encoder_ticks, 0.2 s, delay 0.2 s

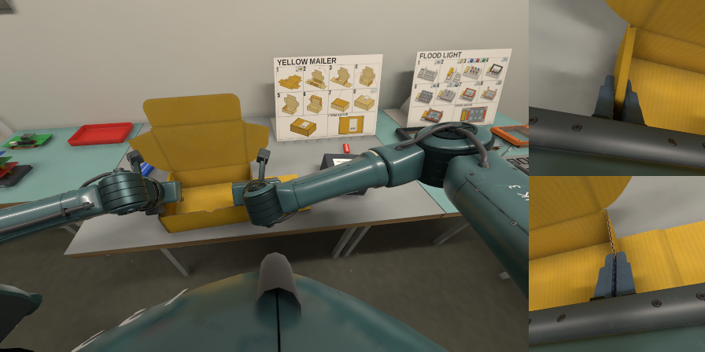R joints 84 11 -109 111 -156 80 103, 471 53 857, 77 18 -61, 22 -98 -1, 2. L joints 45 68 -63 134 31 -81 79, 429 280 843, 59 14 -79, 22 -97 0, 9. Torso joints 332. Base. Head 3 46. Camera 109 3 1262, 70 4 -72, 5 -100 0
3008,2169,813,3311,271,2962,3225,2,2555,2819,1327,3572,2397,1131,2943,9,332,0,0,2048,2081,2568

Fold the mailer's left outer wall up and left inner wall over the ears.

3007,2170,814,3308,273,2961,3226,0,2559,2800,1321,3537,2414,1124,2916,8,332,0,0,2048,2080,2568
